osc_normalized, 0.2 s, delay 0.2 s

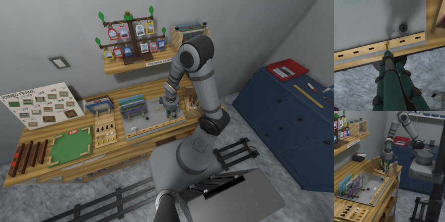R 392 -20 146, 0 -1 -100, 50 -86 0, 28. Camera 6 145 861, 51 -18 -84, -34 -94 0

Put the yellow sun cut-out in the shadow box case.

[-0.002, 0.000, -0.087, 0.011, -0.006, -0.013, 0.56]
